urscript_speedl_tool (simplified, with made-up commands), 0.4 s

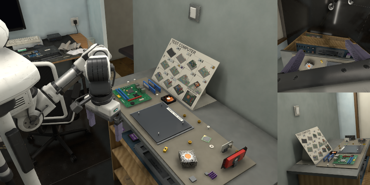R -114 537 594, 0 100 0, -80 0 60, 110. Base. Camera 827, 0 55 84, 100 0 0

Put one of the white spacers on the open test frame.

speedl(in_tool([0.000, 0.000, 0.000, 0.00, 0.00, 0.00]), a=5)
rq_move(0)
set_base([0.143, -0.050, -0.401])
